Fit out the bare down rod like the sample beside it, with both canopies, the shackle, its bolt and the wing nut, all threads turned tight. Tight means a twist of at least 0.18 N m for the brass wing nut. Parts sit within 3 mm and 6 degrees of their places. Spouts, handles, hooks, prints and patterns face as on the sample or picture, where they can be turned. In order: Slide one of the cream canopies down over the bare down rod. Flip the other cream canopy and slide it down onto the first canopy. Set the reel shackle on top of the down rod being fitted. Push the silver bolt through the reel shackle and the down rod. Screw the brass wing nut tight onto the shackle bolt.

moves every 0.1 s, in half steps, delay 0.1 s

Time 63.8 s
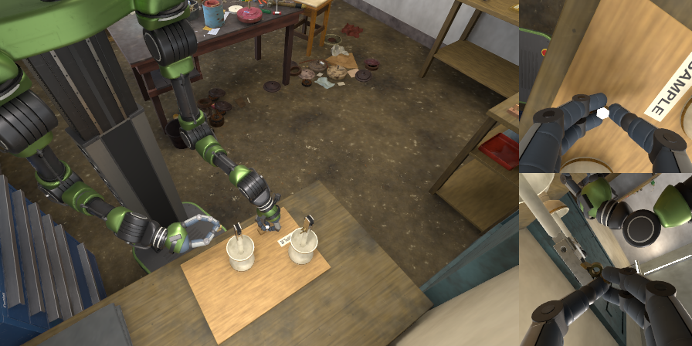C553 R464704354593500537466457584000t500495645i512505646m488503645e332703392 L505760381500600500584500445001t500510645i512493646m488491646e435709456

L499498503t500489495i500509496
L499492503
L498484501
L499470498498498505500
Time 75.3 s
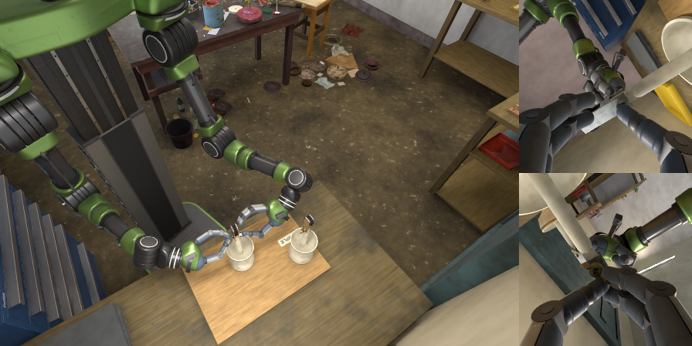C553 R472713348587496549454458578000t500495644i512505646m488502645e346707386 L485713357410504457531576443023t500521646i512481647m488481647e459703440

R498500501 Lt500502501
Lt500501501
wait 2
Lt500499500i500501500m500501500
L497502499t500497499
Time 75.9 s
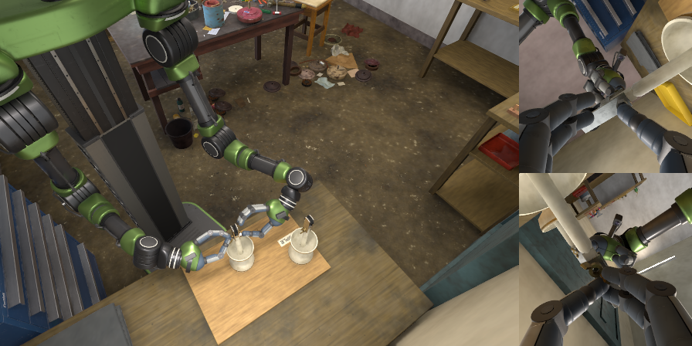C553 R472713348587496549454458578000t500495644i512505646m488502645e346707386 L486713357410504457531576443024t500521646i512481647m488481647e459703440

L501506497500502500500t500493498i500504499m500505499
L504512494t500488496i500508498m500508498
L505516490t500487495i500510497m500510497
L506518487t500490496i500509497m500508497
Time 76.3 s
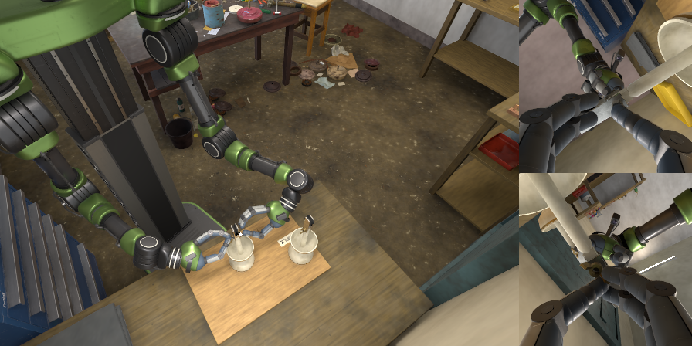C553 R472713348587496549454458578000t500495644i512505646m488502645e346707386 L486714357410504457530576443009t500512643i512486645m488486646e460703440

L503516486t500506503i500497502m500497502
L498512488
L491506493
L488502496
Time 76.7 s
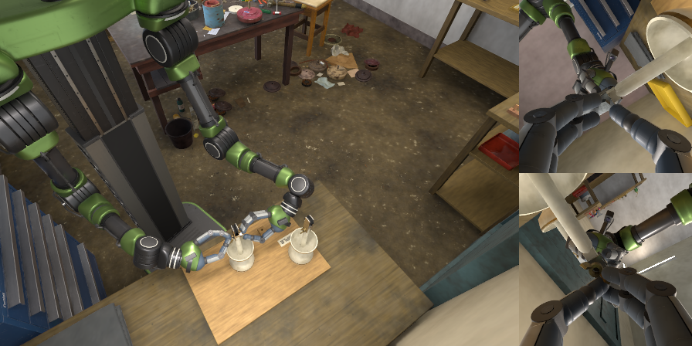C553 R472713348587496549454458578000t500495644i512505646m488502645e346707386 L486717354410504458530576443012t500515645i512486647m488486647e461702438

L490500497
L493500498m500499500
hold
hold
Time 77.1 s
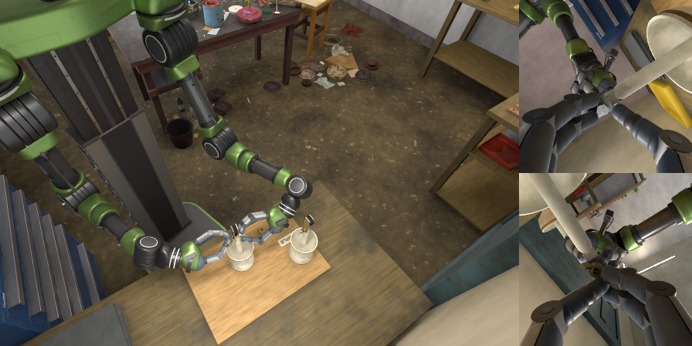C553 R472713348587496549454458578000t500495644i512505646m488502645e346707386 L485718353410504457530576443014t500516645i512485647m488485647e461702438

hold
Lt500495500i500505500m500505500
Rt500507497i500488494m500495498
Rm500496498 Lt500495500i500506500m500505500
Lt500495500i500501500m500506500
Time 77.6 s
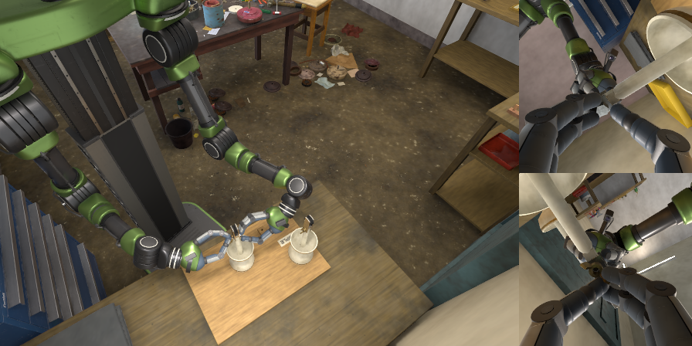C553 R472713348587496549454458578000t500495644i512505646m488502645e346707386 L485718353410504457530576443008t500513645i512488647m488488647e461702438

Lt500497500m500501500
Lt500497498i500504498m500503498
Lt500493496i500507497m500506497
Lt500492496i500508497m500508497
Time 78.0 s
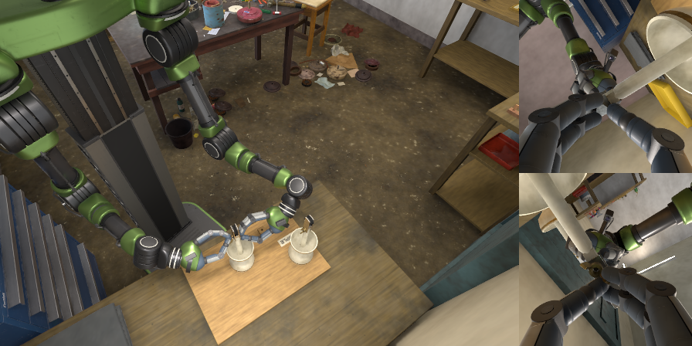C553 R472713348587496549454458578000t500495645i512505646m488502645e346707386 L485718353410504457530576443003t500510645i512491646m488489647e461702438

Lt500495498i500504499m500506498
Lm500506498
R497498499508500504500 Lt500495498
R499500498520500510500
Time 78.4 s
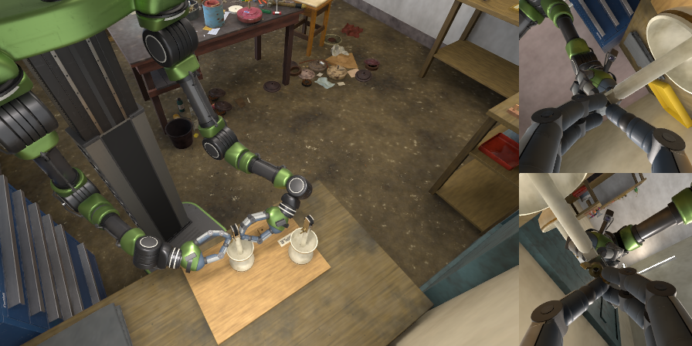C553 R472713348587496549454457578000t500495645i512505646m488502645e346707386 L485718353410504457530576443000t500509645i512493646m488490646e460702438

R501500496543498519500
R504500492564496530500
R505502490579496537500 Lt500497499m500503499
R504504488587496541500
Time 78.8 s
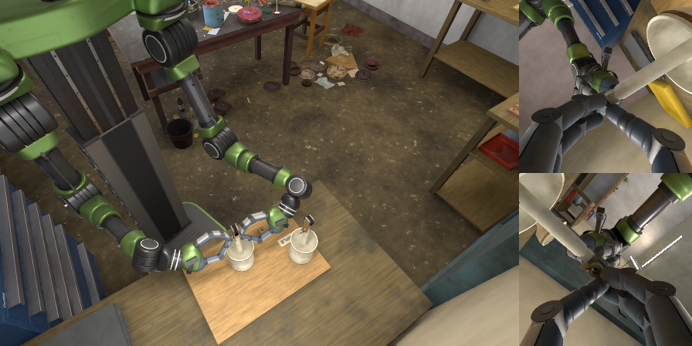C553 R473713347587493549460432562000t500495645i512505646m488502645e348707385 L485718353410504457530576443000t500509644i512493646m488491646e460702438

R505508490590496544500
R503508490590496544500
R504510492590496542500
R502510495590496542500
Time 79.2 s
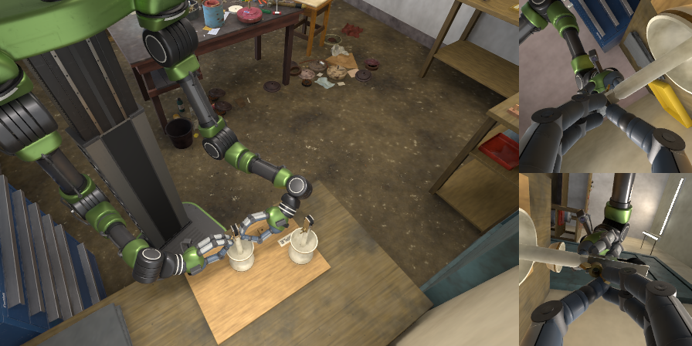C553 R474715344589490545485401508000t500495645i512505646m488502645e357709378 L485718353410504457530576443000t500509645i512493646m488491646e460702438

R501510496579496537500
R497508497560496530500
R495504498538496518500
R493502498
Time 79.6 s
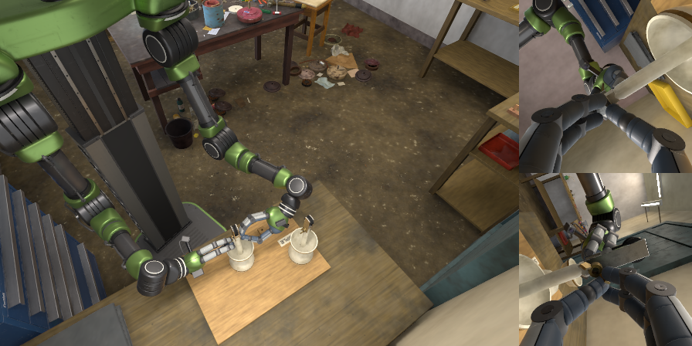C553 R474716344590490543503405470000t500495645i512505646m488502645e361709374 L485718353410504457530576443000t500509645i512493646m488491646e460702438

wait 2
R495498498 Lt500496499m500504499
hold
Rt500507497i500489494
Li500503499
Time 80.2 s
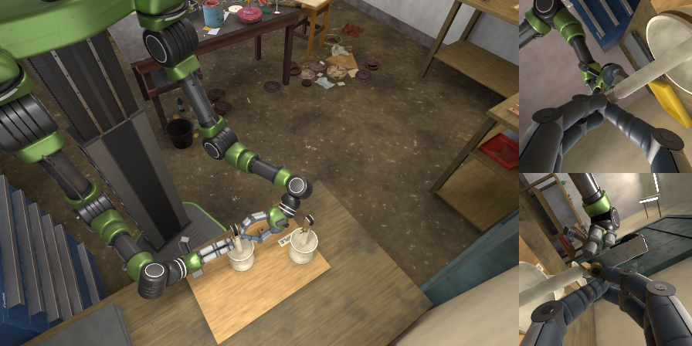C553 R474717344590490543506407465000t500495645i512505646m488502645e362709373 L486718354410504457530576443000t500507644i512494646m488492646e460702438

R498498501500500500500
Lt500497499
Lm500504499
hold
R496498499t500504498i500493497m500498499
R495498498t500501500i500499500m500499500
Rt500499500i500501500m500501500 Lt500497499
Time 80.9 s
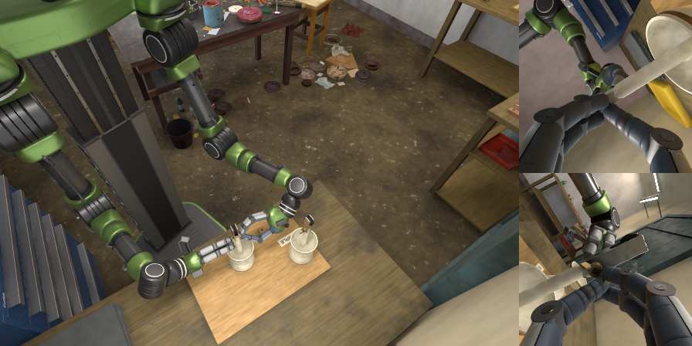C553 R474717344590490543506407465000t500494645i512505646m488502645e362709373 L486718354410504457530576443000t500507644i512495645m488492647e461702438

Rt500498500i500502500m500503500
Rt500497500i500503500m500504500
Rt500494499i500506499m500507500
Rt500492500i500508500m500508501
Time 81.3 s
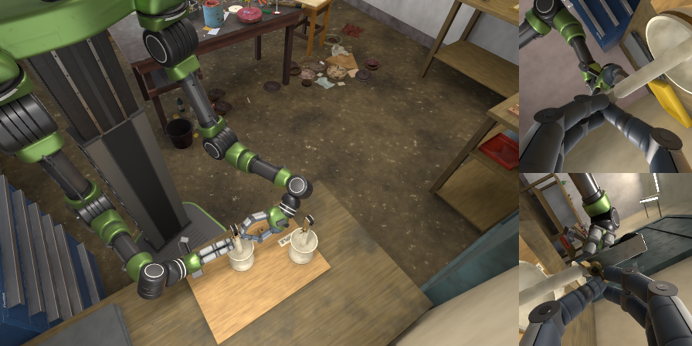C553 R473716343590490543506407465000t500491645i512508646m488506645e362709373 L486718354410504457530576443000t500506644i512495645m488493646e461702438

Rt500494500i500506500m500507501
hold
Rm500503501
hold
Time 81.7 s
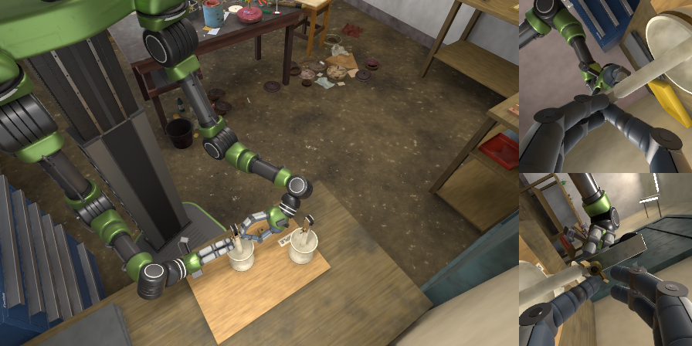C553 R473716343590490543506407465012t500484645i512514646m488513646e362709373 L486718354410504457530576443000t500506644i512495645m488493646e461702438

hold
R490500497
R475500490
R462502488
R461508497507496502500
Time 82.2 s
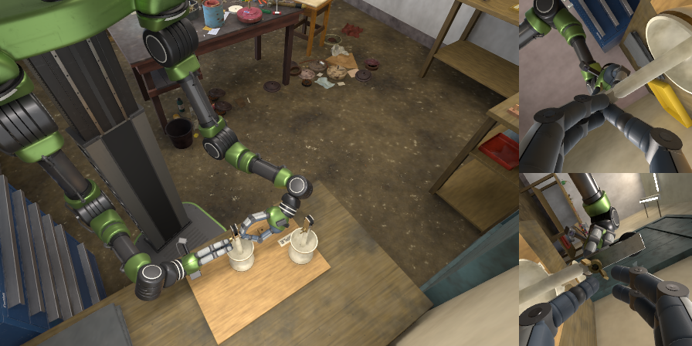C553 R471717342590490543506407465012t500484645i512514646m488514646e362709374 L486718354410504457530576443000t500506644i512495645m488493646e461702438

R472510510510494505500
R493508515
R510502516503498503500
R523498515
